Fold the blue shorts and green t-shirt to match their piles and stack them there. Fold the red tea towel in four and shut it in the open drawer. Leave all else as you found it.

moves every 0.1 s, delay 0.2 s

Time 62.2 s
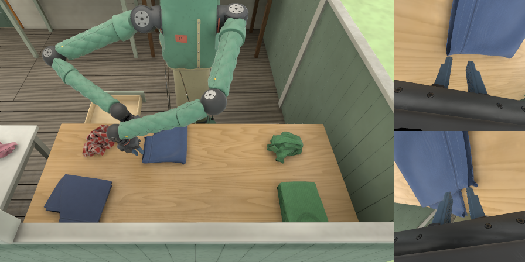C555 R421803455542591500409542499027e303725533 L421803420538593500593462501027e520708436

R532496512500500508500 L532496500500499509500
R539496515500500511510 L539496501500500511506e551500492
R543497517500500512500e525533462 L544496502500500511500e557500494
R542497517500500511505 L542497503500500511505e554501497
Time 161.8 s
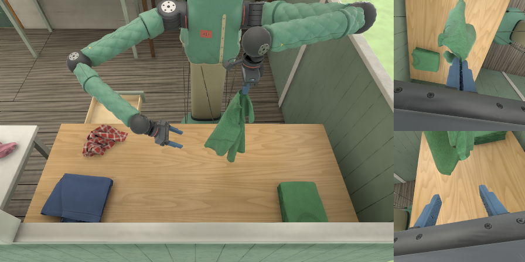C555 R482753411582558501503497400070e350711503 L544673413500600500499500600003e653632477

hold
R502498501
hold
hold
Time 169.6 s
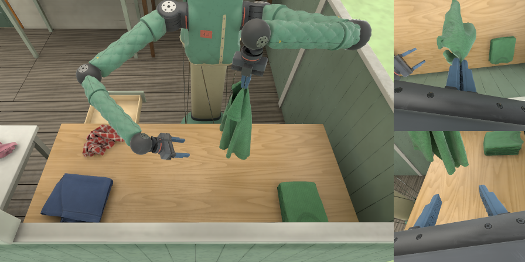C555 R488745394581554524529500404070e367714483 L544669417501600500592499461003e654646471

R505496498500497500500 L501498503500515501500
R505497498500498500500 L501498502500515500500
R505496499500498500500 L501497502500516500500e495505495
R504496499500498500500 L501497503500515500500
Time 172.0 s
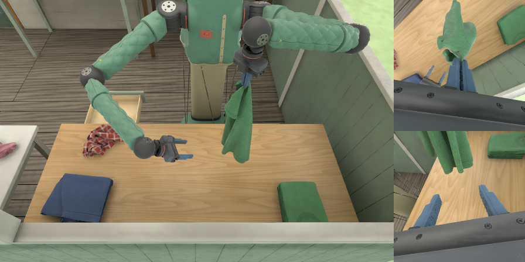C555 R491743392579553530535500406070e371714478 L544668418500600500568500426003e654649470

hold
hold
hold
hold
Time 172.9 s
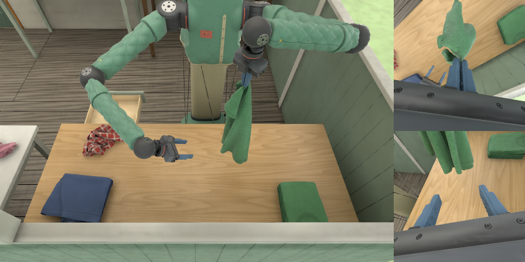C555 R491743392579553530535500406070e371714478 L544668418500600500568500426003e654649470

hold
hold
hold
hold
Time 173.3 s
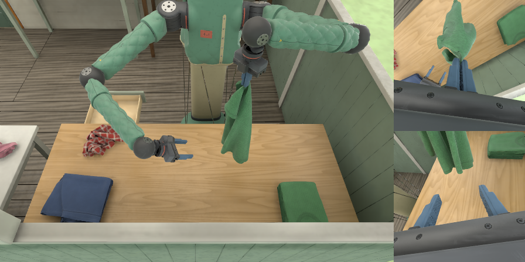C555 R491743392579553530535500406070e371714478 L544668418500600500568500426003e654649470

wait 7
R506496507500501499497e504499496
R511494514500503499500e499499501
R516492522500506498500
R520490527500507497490
R522489530501508497500
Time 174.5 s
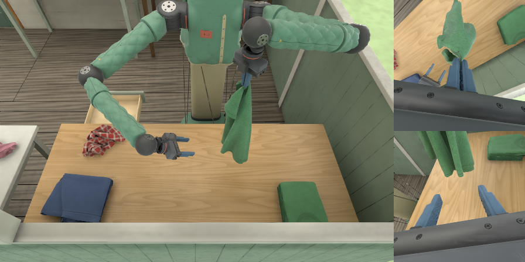C555 R495741397582552526531500405067e368713481 L544668418500600500568500426003e654649470

R522490530501508497495e493502508
R522491530501508497500e494501507
R523489530500507497495e495501506
R522490529500507497500e496502505
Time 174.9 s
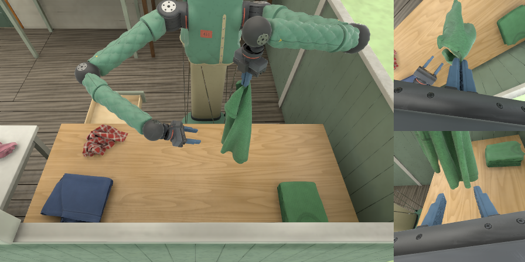C555 R504738410586548517519500402052e363713487 L544668418500600500568500426003e654649470

R522490529501508496495e497501504
R522490530501508496500e496498504
R521490529500507497500
R518491525500506498500
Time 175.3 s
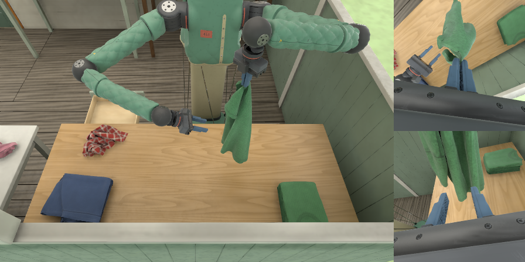C555 R513734422590543507508500400042e359711490 L544668418500600500568500426003e654649470

R513493517500504498500
R507496509500502499500
R503499504500501500497
hold
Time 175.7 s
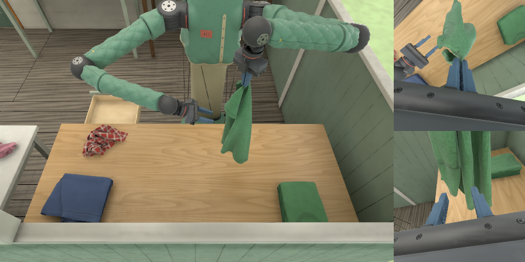C555 R518732429591541501501500400042e358709492 L544668418500600500568500426003e654649469

hold
hold
hold
R504506503500499500500
R508515504500498499496
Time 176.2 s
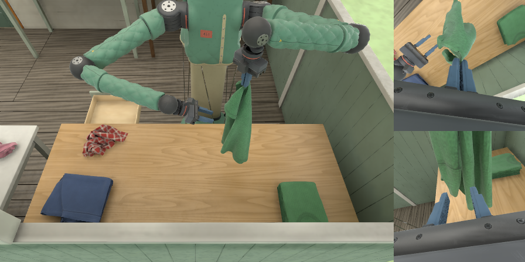C555 R518732429591541501501500400039e358709492 L544668418500600500568500426003e654649469

R512524506501497498500
R513529507500497497497e512525493
R514529507500497497500
R515525507500497498500
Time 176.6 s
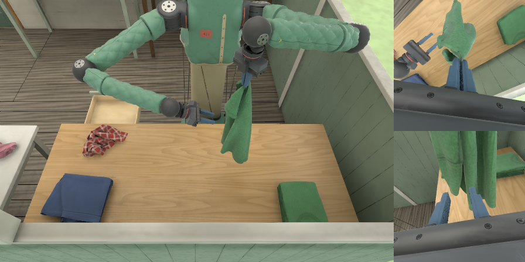C555 R521740431592539504504501400032e361716490 L544668418500600500568500426003e654649469

R515519507500497498500
R515513506500497498500
R515508505
R515505504500499499497
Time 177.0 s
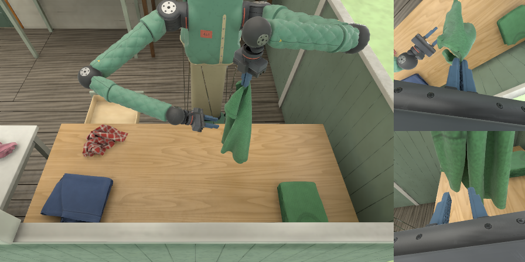C555 R527750433593535508509500400032e365725488 L544668418500600500568500426003e654649469

R515504503
R515504502e513503488
R515502503e513500487
R515501503e513503488
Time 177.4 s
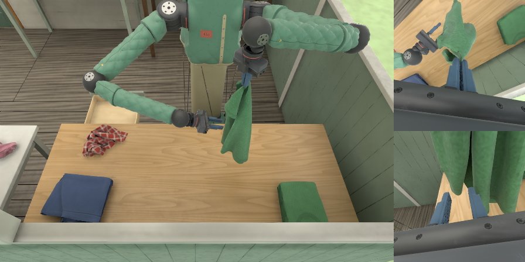C555 R533753434594534510510500401029e369727485 L544668418500600500568500426003e654649469

R515502503e513506489
R514501502e513506490
R512499502e512505491
R509499501e509504493
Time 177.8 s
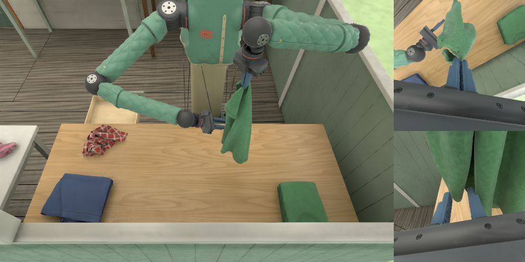C555 R539754435594534510510500401029e373727481 L544668418500600500568500426003e654649469

Re508505495
hold
hold
hold
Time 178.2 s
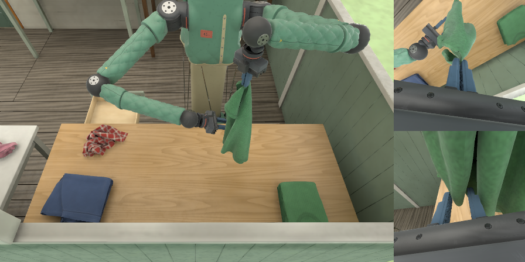C555 R542754435594534510510500401029e375726480 L544668418500600500568500426003e654649469

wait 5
R501495501
R501491501
R501487500
R500485499
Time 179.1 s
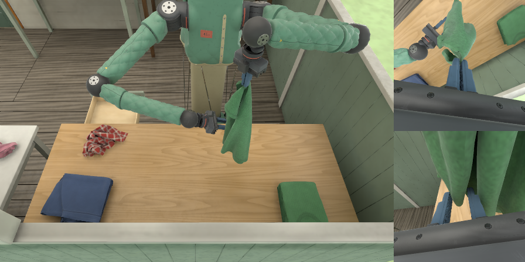C555 R542753435594534510510500401029e374726479 L544668418500600500568500426003e654649469

R500484499
R501484499
R501483499
R501483499
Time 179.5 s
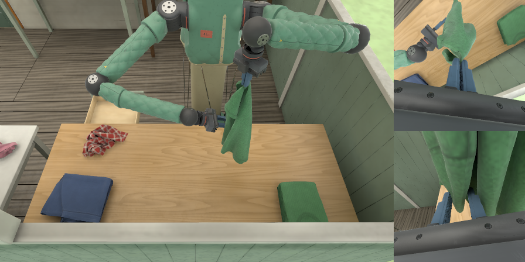C555 R541748434594534510510500401029e374723479 L544668418500600500568500426003e654649469

R501484498
R501484498e504493494
R501484498e504493494
R501484498e504496495
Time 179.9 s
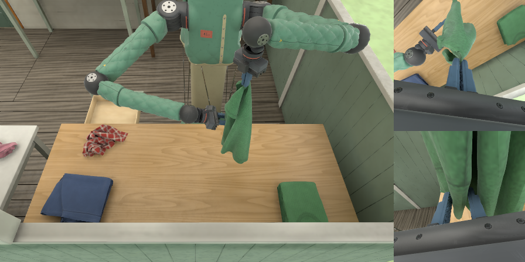C555 R542741433594534510510501401029e374719477 L544668418500600500568500426003e654649469

R501484498e504498496
R501484498e504498496
R501486499e504500496
R501491500e505502496
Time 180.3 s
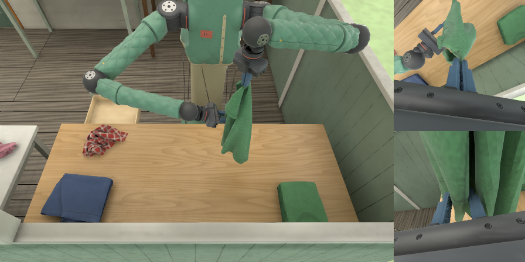C555 R542735431594534510510500401029e374715476 L544668418500600500568500426003e654649469

R501494500e504504497
Re504506498
hold
hold
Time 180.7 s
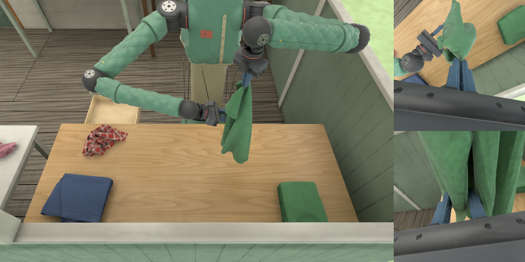C555 R542732430594534510510500401029e374715476 L544668418500600500568500426003e654649469

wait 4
R500498502500500501493
R501497502
R502496501500500500490
R502497501
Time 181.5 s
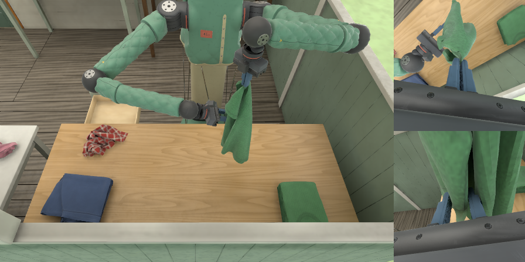C555 R541732431593535510510500401029e374714476 L544668418500600500568500426003e654649469

R502497501500500500490
R502496501
R502496501500500500495
R501496501
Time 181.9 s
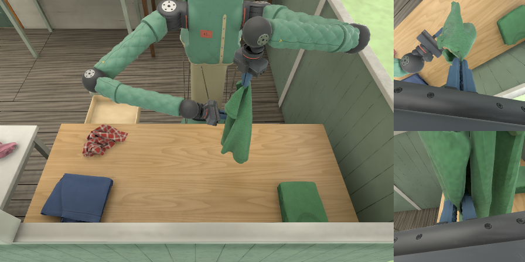C555 R542731430593534510510501401008e375714475 L544668418500600500568500426003e654649469

R501497501
R501497501
hold
hold
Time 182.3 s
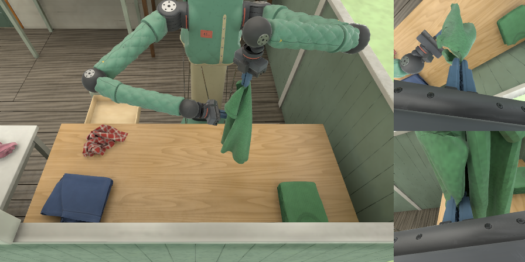C555 R542730430593534510510501401003e375713475 L544668418500600500568500426003e654649469

R501499502
hold
hold
hold
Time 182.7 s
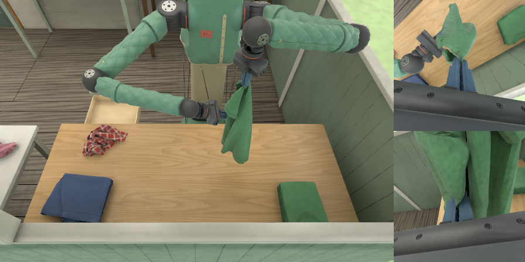C555 R542730430593534510510501401003e375713475 L544668418500600500568500426003e654649469

hold
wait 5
R499497504499501501500 L501498502500496500500
R497495506499501502500 L501499502500492500500
R494492509499502503500 L501499502500488500500
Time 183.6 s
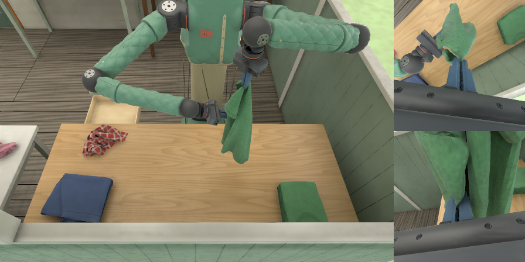C555 R542730431593535509510500400003e375713475 L544668418500600500569500428003e654649470

R491491511499502504500 L501499501500485500500e496499498
R490490512499502504500 L501499501500484500500
R490490511499502504500 L500500501500483500500
R490491509499502505500 L500500501500483500500
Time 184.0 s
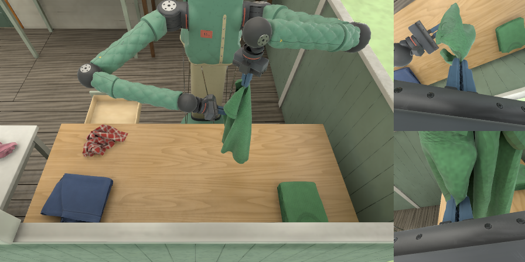C555 R538727434592539506507499400003e370705477 L544668418500600500583500444003e654647470

R490490507498502505500 L501500501500483500500e497498499
R491490506498502504500 L502500501500484500500
R490490504499502504500e494485504 L502500501499483500500
R489490502500501505500 L501500501499483500500
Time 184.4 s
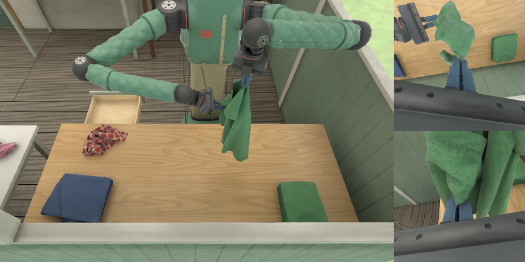C555 R534723437589545502504497400003e366697480 L544669418500600500594500466003e654646471

R489490502500500505500 L501500501500484500500
R489491501500500505500 L501500500500484500500e496499497
R488492500500501505500 L501500500500483500500
R488491499500501506500 L501500501500483501500
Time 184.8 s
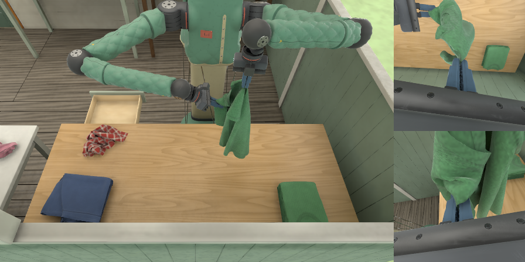C555 R528720437586551501503498400003e364691483 L544669417501600500599499490003e654644472

R488491500501500506500 L501501501500484501500
R488490499501500506500 L501500501500483500500e496498498
R488490498500500505500 L501500500500483500500
R487490498500501505500 L501500500500483500500
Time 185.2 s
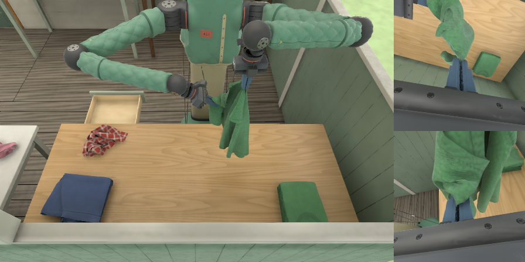C555 R523716436582558501502499400003e362686485 L544670417500600500599500515003e655643472

R487491498500501505500 L502501501500484500500
R487490497500500506500 L501501501500483500500e496499498
R488490497501500506500 L501501500500483500500
R488490497501501505500 L502501500500483500500
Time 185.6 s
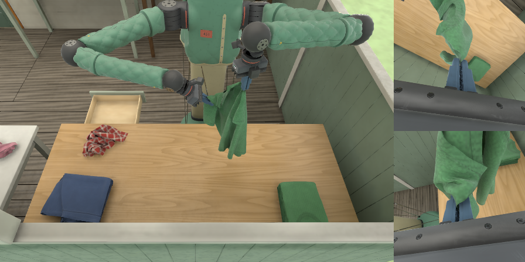C555 R516713435577564501502499400003e360682487 L544671416500600500592500539002e655641473

R487490497500501505500 L502501500500484500500
R487490497500500506500e501490500 L501501500499484500500e496499498
R487488496500500507500 L501501500500483501500
R487488495500500507500 L502501500500483502500
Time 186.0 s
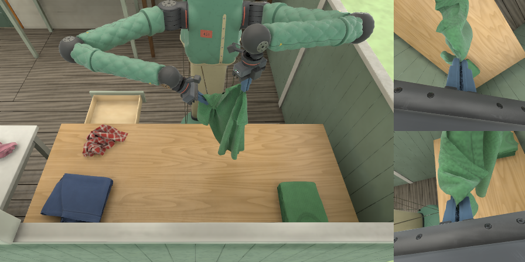C555 R510709433572570501501500400003e359678489 L544672416500600500580500560002e654640474

R487488494500500508500 L502502500501484502500
R487488492500500508500 L503503499501483502500e499502498
R487488491500500509500 L503503499501483503500
R486488490500500509500 L503502499500483503500
